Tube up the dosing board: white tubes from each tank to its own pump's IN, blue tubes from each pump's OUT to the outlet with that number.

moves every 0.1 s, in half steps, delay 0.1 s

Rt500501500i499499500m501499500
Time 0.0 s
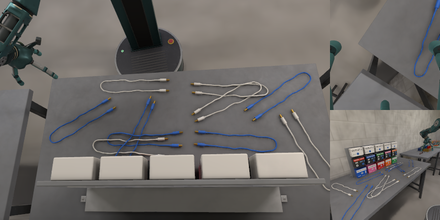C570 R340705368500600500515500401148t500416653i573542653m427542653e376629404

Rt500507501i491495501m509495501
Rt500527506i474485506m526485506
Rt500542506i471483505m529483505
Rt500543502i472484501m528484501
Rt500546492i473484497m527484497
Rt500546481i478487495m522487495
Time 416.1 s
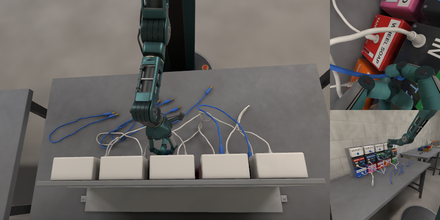C570 R472722284516577438491439421016t500529606i508505645m492505644e471660369

R498492500
R500494504
R500494506
R500496504i479488483
Ri479488483m521488483
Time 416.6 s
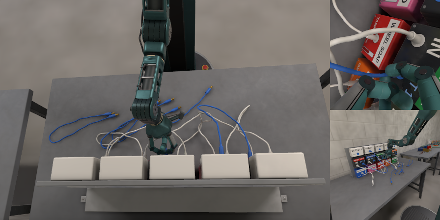C570 R472722284515576437491438422016t500529606i508505646m491505646e471663372

hold
hold
Ri512507507m488507507
hold
hold
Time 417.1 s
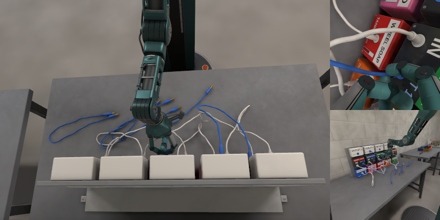C570 R472721284515576437491438422026t500529606i515509651m485509650e471663372

hold
hold
hold
hold
hold
hold
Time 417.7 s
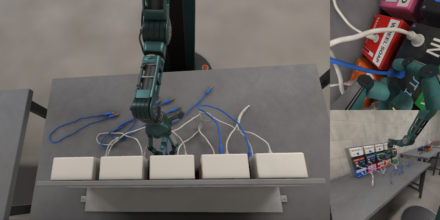C570 R472721285515576437491438422034t500529606i520512653m480512652e471663372

hold
hold
R498488510
R496474522
R497462536498494500500
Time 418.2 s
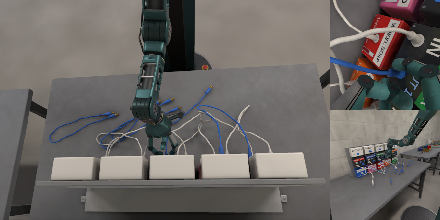C570 R472720286515576437491438422034t500529606i520512653m480512652e471664375

R503458548494486502500
R515460562490474504500
R525466572486462508500
R536472583482448510500
R546476591480438512500
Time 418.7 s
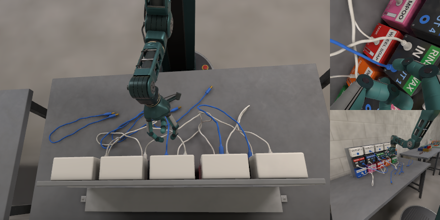C570 R474711299524573436506433426034t500529606i520512653m480512652e472670387

R552484593482432514500
R556490593484430514500
R556496587488428514500
R554500583492426514500
R555504579494424514500
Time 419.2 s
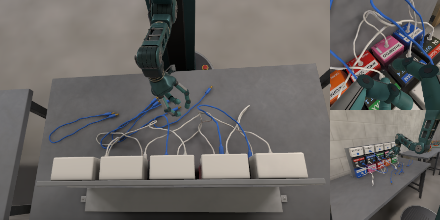C570 R488707323551568448551427455034t500529606i520512653m480512652e476677406

R555508577496424514500
R553512573498426512500
R549514569500426510500
R547518565504424508500
R545522563506424506500
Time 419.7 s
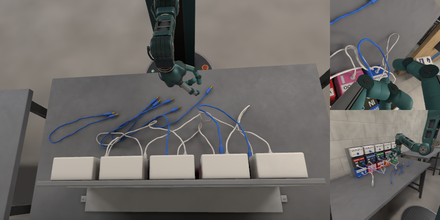C570 R504710345566574491575434506034t500529606i520512653m480512652e478677414

R545526561506426504500
R543532559508426504500
R541544553510426504500
R537560547510428502500
R529582535510444500500
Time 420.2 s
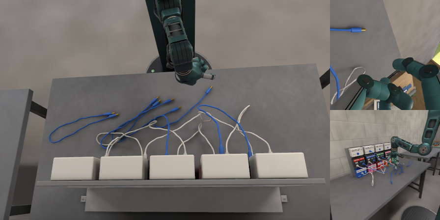C570 R514719362553576538559435548034t500529606i520512653m480512652e481677411

R518598518506464500500
R504596496
R492584478498500500500
R489560464
R489540462
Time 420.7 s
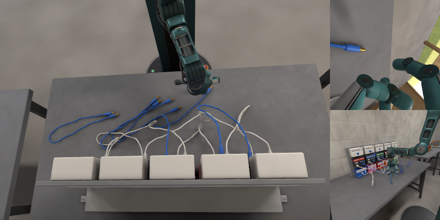C570 R516741363543574552547433557034t500529606i520512653m480512652e483676405

R493524464
R492516474
R496506486
R498502496500500500500
hold
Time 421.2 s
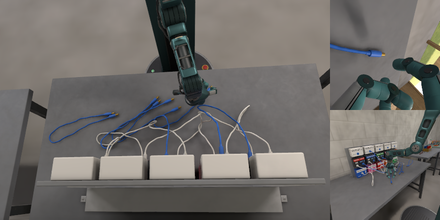C570 R515746356543574551548433557034t500529606i520512653m480512652e483675399

hold
R502516500
R502534502
R504542500500498500500
R502542498500496500500
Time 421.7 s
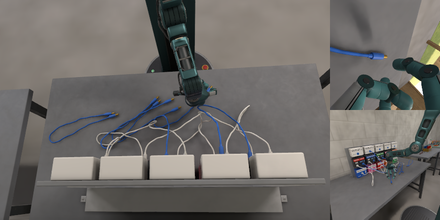C570 R515751356543574551548433557034t500529606i520512653m480512652e484674397

R502538498
R500532498
R500526500
R500518500
R500510500
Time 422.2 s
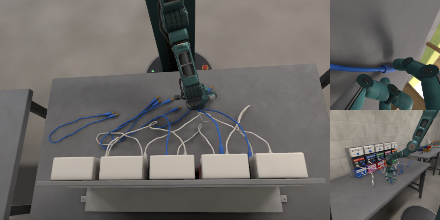C570 R515759356543574552547433557034t500529606i520512653m480512652e485673392

hold
hold
hold
Ri483490496m516491497
Ri481489494m518490495
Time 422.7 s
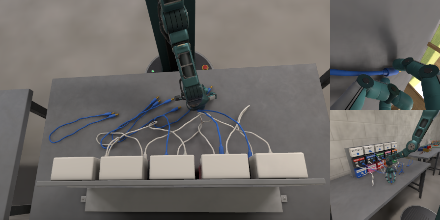C570 R515760356542574552547433557030t500529606i518510653m483510652e485672391

Ri481489492m519489493
Ri479488488m520488489
Ri478487485m521488486
Rm521488487
hold
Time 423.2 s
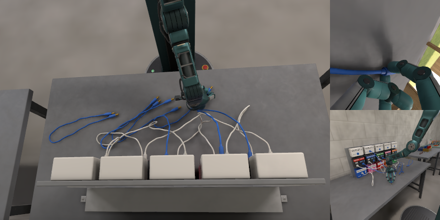C570 R516759356543574552546433557021t500529606i512507652m489506652e485672391

hold
hold
R498488502
R498470502
R500446500
R500430500
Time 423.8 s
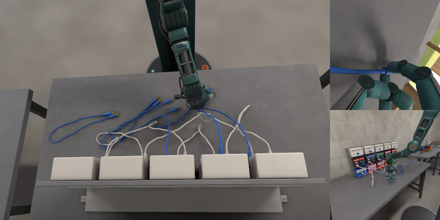C570 R515754356543574552547433558021t500529606i512507652m489506652e484674396

R500432502
R500446502
R500470500
hold
R500500500
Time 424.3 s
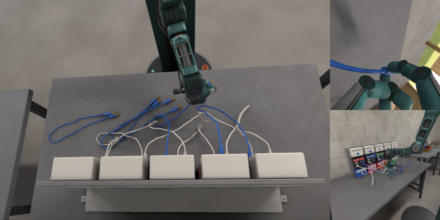C570 R515743356542574552547433558021t500529606i512507652m489506652e483675399

hold
R502498500500502498500
R504492502498512496500
R506482504496522494500
R508470508494534490500
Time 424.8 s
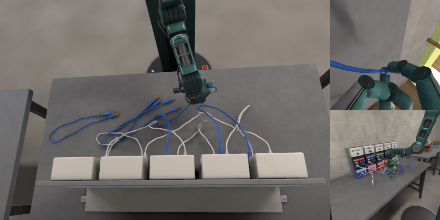C570 R516741356548574547550432555021t500529606i512507652m489506652e482676402

R512460510492544486500
R514448514492550482500
R514436512492552480500
R514424510494556478500
R514414510496558476500
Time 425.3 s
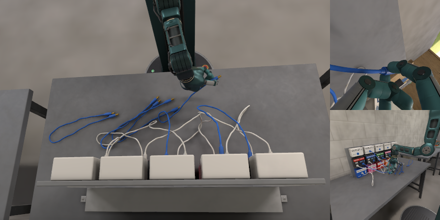C570 R520726358573566515559427535021t500529606i512507652m489506652e478678421

R516404508499558472500
R516396504501560468500
R516394496505560466500
R518394490509558464500
R520402482513554462500
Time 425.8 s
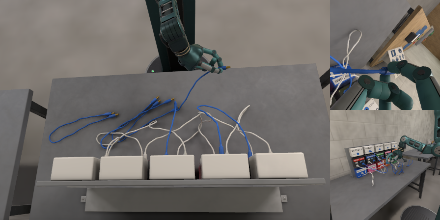C570 R524702358585547476550414507021t500529606i512507652m489506652e476677435

R520414476519550462500
R523430468523548462500
R525442458527544462500
R527460446533540465500
R531474433537538469500
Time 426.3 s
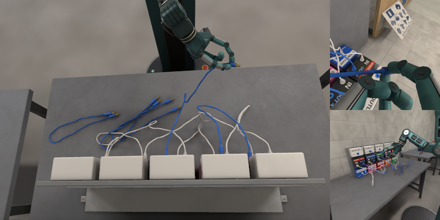C570 R530682349580528447516405474021t500529606i512507652m489506652e476676435

R536490419543538473500
R540500405546538475500
R544510395548538479500
R546516389548536483500
R544520393546532489500
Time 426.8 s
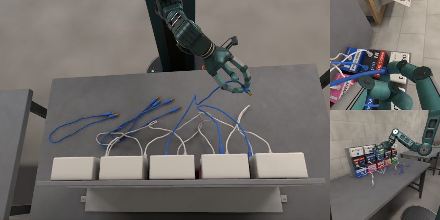C570 R541682322564537433479425437021t500529606i512507652m489506652e483676406

R540520399542530493500
R538518407536526497500
R534516415530522499500
R529514425524516500500
R527510434518512500500
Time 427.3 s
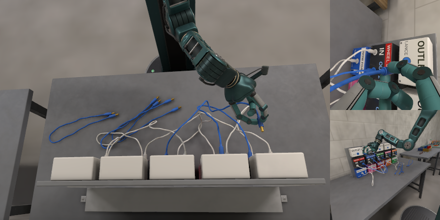C570 R550687299552556435461448424021t500529606i512507652m489506652e492667382

R525508446510508500500
R521504456504504500500
R517502468
R512500476
R506500486
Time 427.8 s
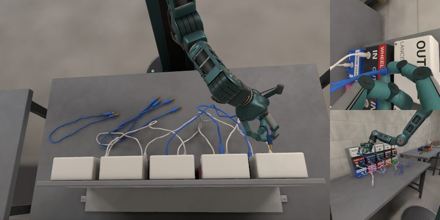C570 R555688289549559436459452423021t500529606i512507652m489506652e496661373

hold
hold
hold
R500502500494504500500
R500504498490508502500
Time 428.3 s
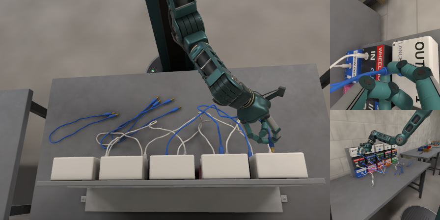C570 R555688287549558435458450424021t500529606i512507652m489506652e497660372

R500502496
R500498494
R500500492
R498500490
R498500490
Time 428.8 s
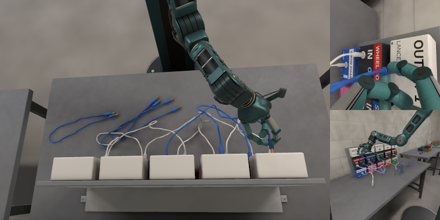C570 R555689286547556432456448427021t500529606i512507652m489506652e497660372

R500498490
R500500492
R500500492
R500500494
hold
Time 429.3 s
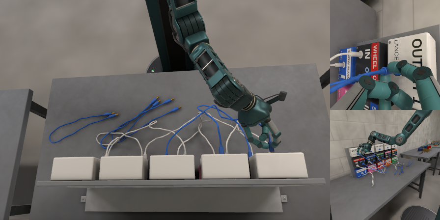C570 R555689283547556432456448427021t500529606i512507652m489506652e497659371

hold
hold
R500498494
R500498488
R500498484
R500500484
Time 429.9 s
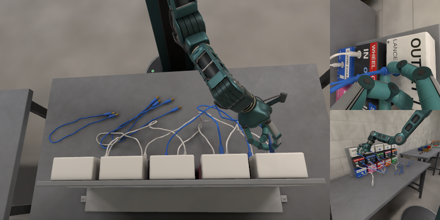C570 R555689282547556432456448427021t500529606i512507652m489506652e498657369

R500500490
hold
hold
Ri497498497m503499497
Ri512507499m488507499
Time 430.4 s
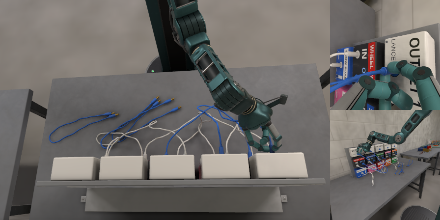C570 R555689281547557432457448426020t500529606i512507652m489506652e498657368

Ri512507498m488507498
Ri513507499m488507498
Ri504502501m495503501
Ri499499502m500500502
Ri497498502m503498502
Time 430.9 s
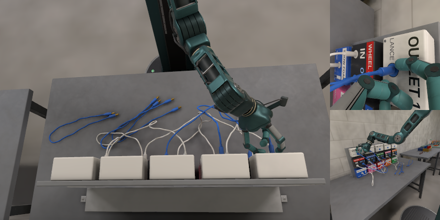C570 R555689280547556432456448427040t500529606i524514651m476514651e498656367

Ri497498501m503498501
hold
hold
R502502510
R504504522
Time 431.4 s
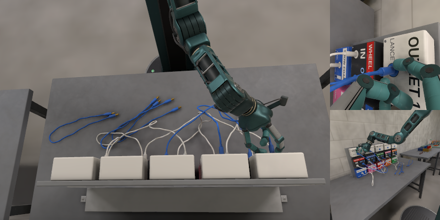C570 R555689280547556432456448427035t500529606i521512652m480512652e498657368

R503504530
R503504528
R502502518
hold
hold
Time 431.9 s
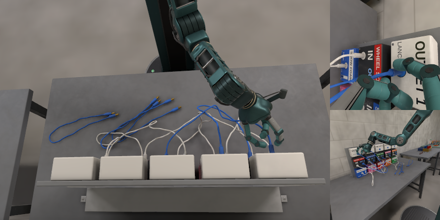C570 R556690286547556432456448427034t500529606i521512652m480512652e497660372

hold
hold
hold
Ri484491496m517490496
Ri477487486m524486486
Ri477487485m523487485
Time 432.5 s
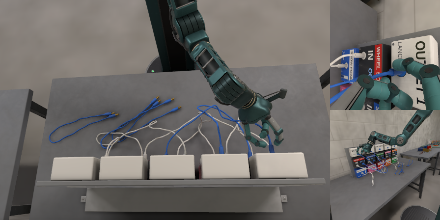C570 R556690286547556432456448427022t500529606i513507650m488507651e497660372

Ri481489485m518490485
hold
hold
hold
hold
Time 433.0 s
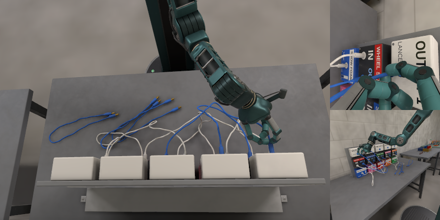C570 R556690286547556432456448427016t500529606i509505647m492505647e497660372

hold
R500500490
R500500482
R500498476
R498498474i479488483m521488483
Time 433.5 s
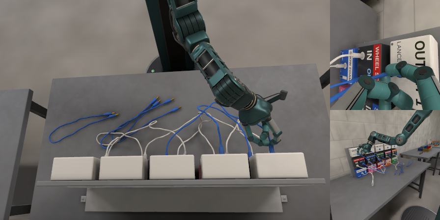C570 R556690284547557432457448426016t500529606i509505646m492505647e498659370

R499498466i479488482m521488482
R499498460
R497496462
R497496464496504498500
R495494464
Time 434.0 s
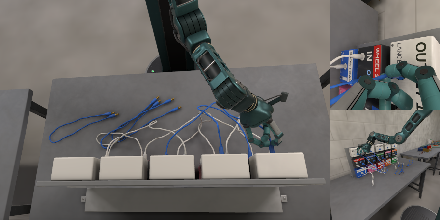C570 R557690284547558433458449425015t500529606i508505644m492504645e498657369

R495494464
hold
R495494474
R496494486
R496494494
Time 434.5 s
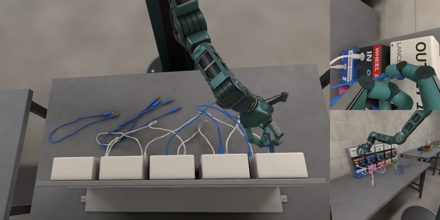C570 R557690284547557433457448426015t500529606i508505644m492504645e498657369

R494494502
R494494506
R496496506
R498498506
hold
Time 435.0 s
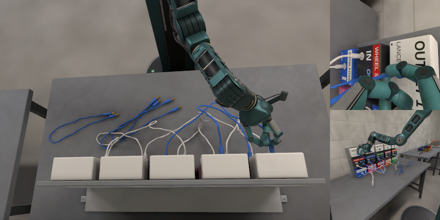C570 R556690284546556431456448427016t500529606i509505645m492505645e498660372

Rm521488483
hold
Ri498499503m502499503
Ri512507507m488507507
Rm488507506
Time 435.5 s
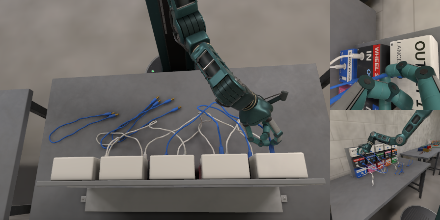C570 R557690284547556431456448427016t500529606i509505646m492505647e498660372

hold
R500502498
hold
hold
hold
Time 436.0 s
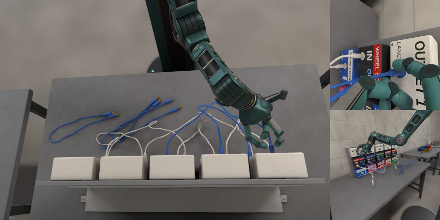C570 R556690285547556432456448427034t500529606i520512652m480512653e498660372

hold
hold
hold
R492490510
R480478524
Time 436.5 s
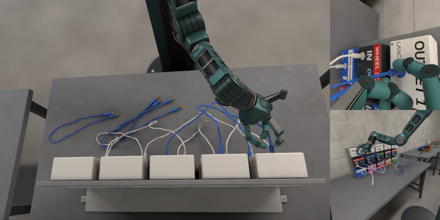C570 R556690285547556432456448427034t500529606i520512652m480512653e497660372

R463470539494494502500
R449472549488486506500
R429480561478476514500
R415490566468466519500
R407502566464460523500
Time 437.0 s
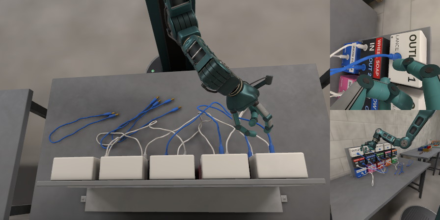C570 R546683295550552431465440428034t500529606i520512652m480512653e491667381

R407512562463458527500
R413522556465458527500
R419528553469458527500
R423532547473458528500
R427532545475458528500
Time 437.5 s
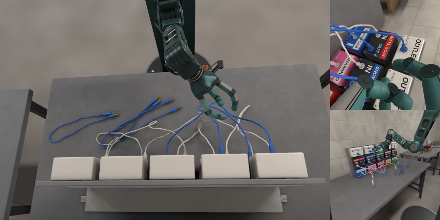C570 R521687312565545439509415448034t500529606i520512652m480512653e480675399

R427536543479460528500
R429538543481460528500
R429540541483458528500
R431542541487456528500
R431546541491454528500
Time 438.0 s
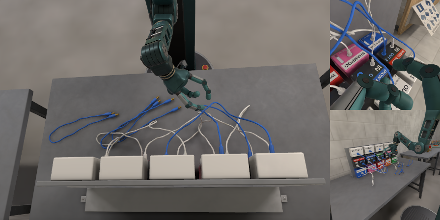C570 R505696323573551454542414470034t500529606i520512652m480512653e476676405

R431548541493452528500
R431552539496448526500
R431556539498446526500
R431562539502444524500
R431570541504442524500
